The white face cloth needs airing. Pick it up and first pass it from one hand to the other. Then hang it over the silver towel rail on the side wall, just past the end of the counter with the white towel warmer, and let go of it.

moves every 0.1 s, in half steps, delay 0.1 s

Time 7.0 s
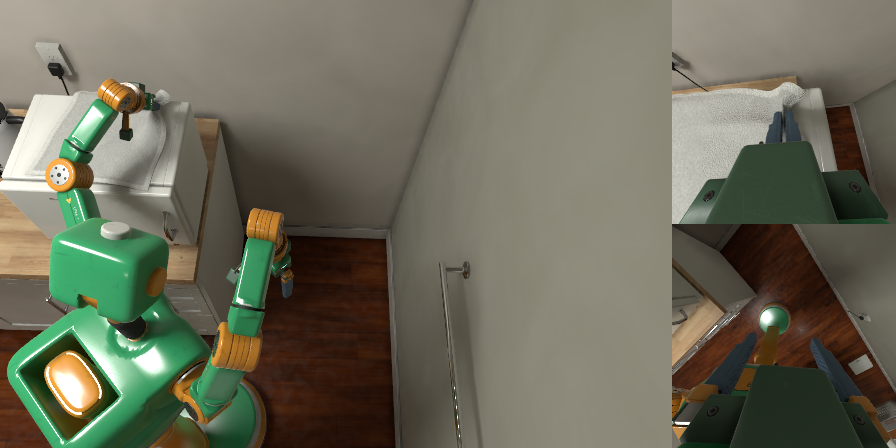C561 R487735346499600501572501430080e478696299 L402746469504580560600499495004e374725396

R507498508520490496500 L568480440509530489500
R508498514526488496497e528506467 L574488438511534488500
R511496517530486497500e534512461 L575492436511536486500
R514496519532484497497e538516459 L579494435511536486500
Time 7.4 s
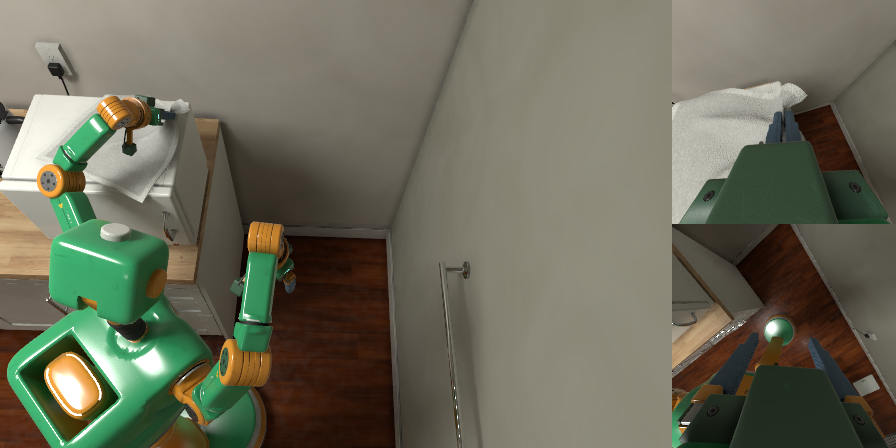C561 R488735348501599513576508435074e482697294 L415742458519575564597494478004e370727395

R514494519534484496500e538518459 L580492432511538486500
R511494517534484496497e538522459 L578492433511538486500
R511494517534484496500e539528461 L578490431511538486500
R511494517534484496500e540532465 L576492432511538486500
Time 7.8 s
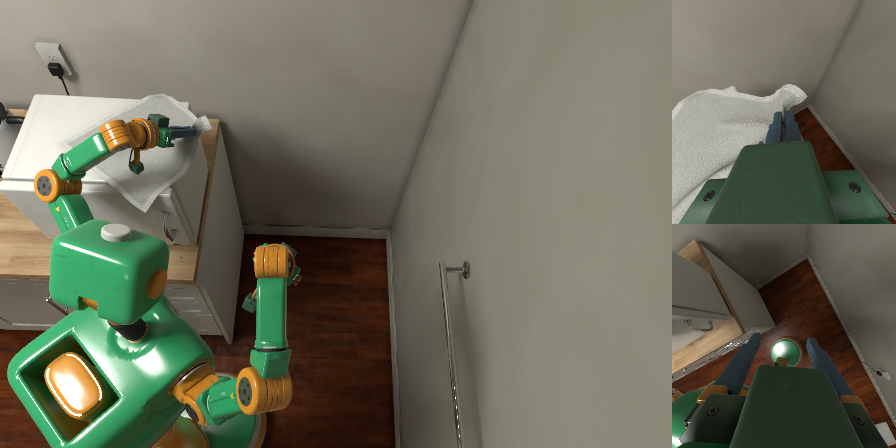C561 R491734353500592539584521450068e490701285 L433740444544566561586488451004e366731394

R511494517532484497500e540536467 L576492432512538486500
R511494517532484495495e538538472 L578492431512538486500
R511492517534484494500e536542473 L578490431511536486500
R511492516534484496497e531544472 L577490429511538486500e513502509
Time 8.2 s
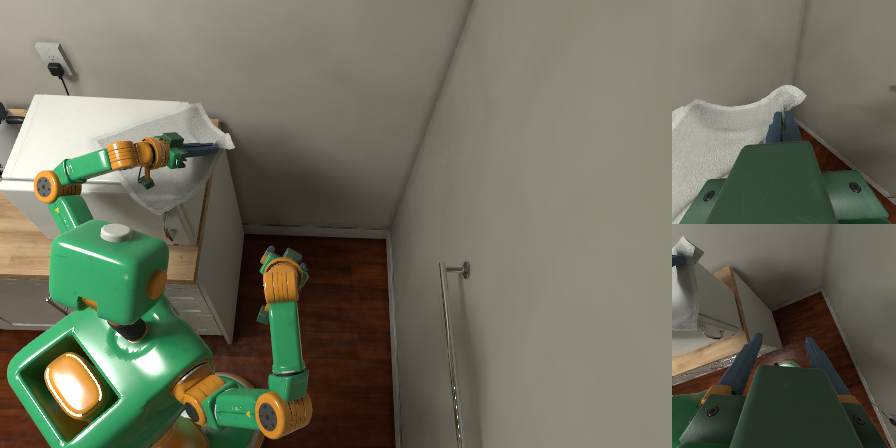C561 R493733357498582558589528464063e498708278 L446739432562557555572487432004e366732394

R513492515532484497500 L576490427511538486500
R511492516532484497497 L575490430512538486500
R508492514534484494500 L573490430512538486500
R508492514534484494497 L571490429512538486500
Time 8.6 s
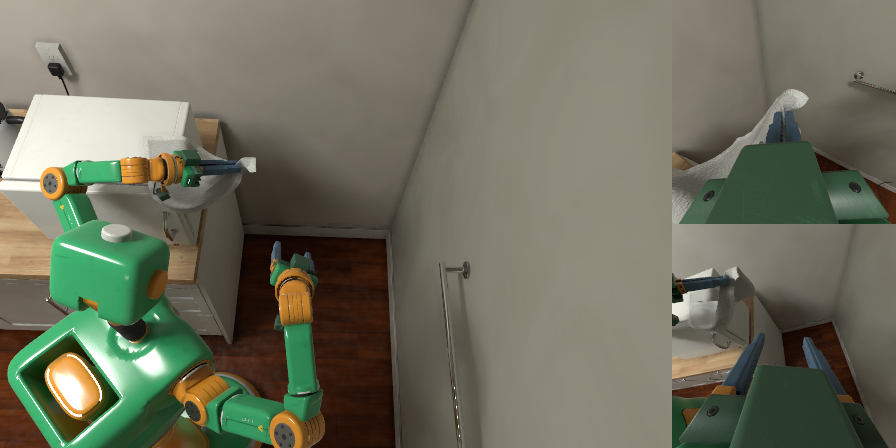C561 R496731361491563577594532485057e504717272 L465736416580545539548488413004e369731396

R508490514532484497500 L572490426513538488500
R509490516532484497497 L572490426513538488500
R507492517532484497500e519548492 L572490426512538486500e538482509
R504492513530484495500e525562505 L564490435511534486500
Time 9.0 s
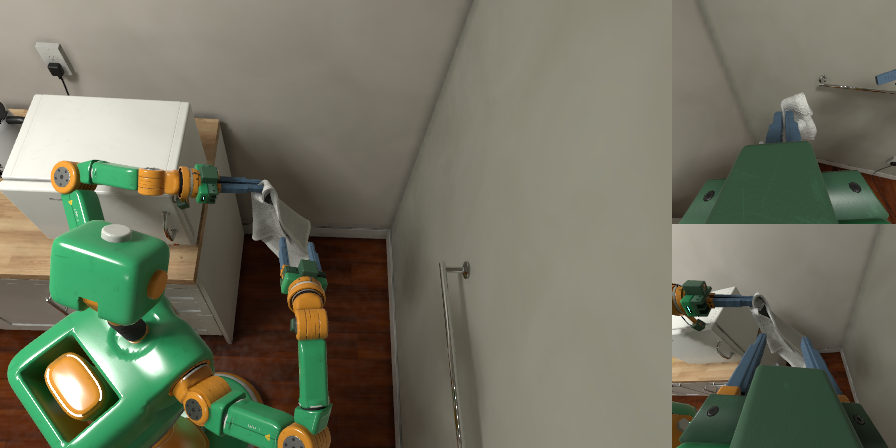C561 R498728365483543589595530504051e507726268 L480734401591535521524494403004e375728398

R502494508524488497500e527570519 L549492448507528489500
R502494506518490499497e526578530 L537494458506522492500
R502496506515494500500e520572534 L529496464506518492500
R501496504513496500500e514558533 L521496473505514494500
